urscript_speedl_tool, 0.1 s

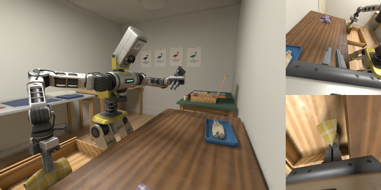R -363 370 496, 6 100 -4, 88 -7 -47, 4. L 214 118 999, -42 50 -75, -87 0 49, 15. Base. Camera 1203, 0 17 99, 100 0 0

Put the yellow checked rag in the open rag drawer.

speedl(in_tool([0.002, -0.082, 0.066, -0.14, 0.00, 0.04]), a=5) # right
rq_move(247) # right
speedl(in_tool([0.000, 0.000, 0.000, 0.00, 0.00, 0.00]), a=5) # left
rq_move(220) # left
set_base([0.000, 0.000, 0.00])
